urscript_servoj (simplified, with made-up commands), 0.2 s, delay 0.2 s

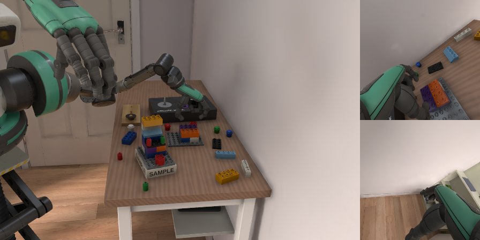R joints 141 16 -76 75 -95 103 -122, 536 -2 385, 0 0 -100, 100 0 0, 96, tips 15 -12 123, 21 106 124, 4 106 125, -13 107 122, -28 104 102. L joints -5 61 48 116 48 -93 36, 436 552 80, 0 -1 -100, -77 -64 1, 36, tips 16 -11 116, 15 -80 113, 6 -44 74, -10 -40 66, -21 -39 59. Torso joints 132. Base. Camera 905 -316 537, -46 78 -43, 85 53 4
right: servoj([2.4692, 0.2791, -1.3200, 1.3140, -1.6617, 1.7997, -2.1222])
right: rq_move(0)
right: set_thumb([0.015, -0.012, 0.123])
right: set_index([0.021, 0.106, 0.124])
right: set_middle([0.004, 0.106, 0.125])
right: set_ring([-0.013, 0.107, 0.122])
right: set_little([-0.028, 0.104, 0.102])
left: servoj([-0.0957, 1.0569, 0.8408, 2.0234, 0.8458, -1.6184, 0.6313])
left: rq_move(159)
left: set_thumb([0.016, -0.011, 0.116])
left: set_index([0.015, -0.080, 0.113])
left: set_middle([0.006, -0.044, 0.074])
left: set_ring([-0.010, -0.040, 0.066])
left: set_little([-0.021, -0.039, 0.059])
set_torso([0.132])
set_base([0.000, 0.000, 0.0000])

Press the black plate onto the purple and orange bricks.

right: servoj([2.4666, 0.2799, -1.3210, 1.3154, -1.6619, 1.7981, -2.1216])
left: servoj([-0.0519, 1.1897, 0.7027, 1.8660, 0.9308, -1.4564, 0.5859])
left: rq_move(188)
left: set_thumb([0.016, -0.018, 0.106])
left: set_index([0.016, -0.075, 0.108])
left: set_middle([0.006, -0.043, 0.074])
set_base([0.000, 0.000, -0.0001])
